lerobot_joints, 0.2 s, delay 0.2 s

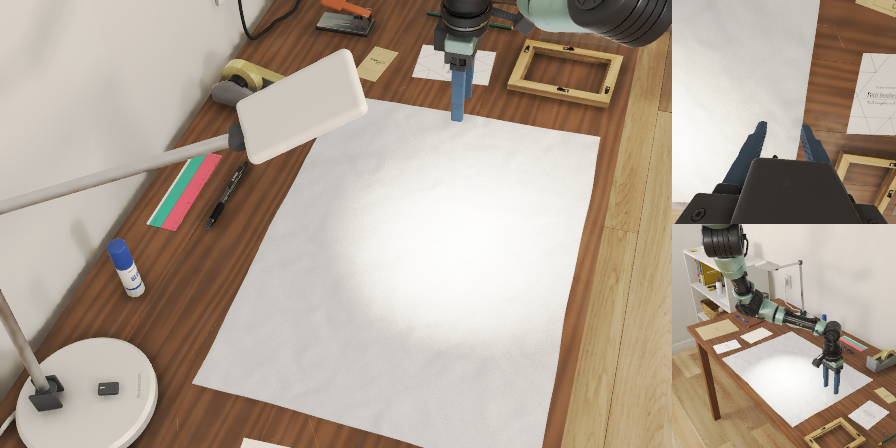R joints -12 36 111 87 -34 -75 -50, 227 -278 773, 0 0 -100, -70 -72 0, 44. Torso joints 746. Camera 738 526 1593, -22 -62 -75, -90 42 -8
{"j1.pos": -11.7, "j2.pos": 35.9, "j3.pos": 111.3, "j4.pos": 87.1, "j5.pos": -34.2, "j6.pos": -75.3, "j7.pos": -49.8, "grip.pos": 55, "t1.pos": 746.1}

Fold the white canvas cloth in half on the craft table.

{"j1.pos": -11.8, "j2.pos": 36.1, "j3.pos": 111.4, "j4.pos": 87.6, "j5.pos": -34.4, "j6.pos": -75.6, "j7.pos": -50.1, "grip.pos": 55, "t1.pos": 718.5}
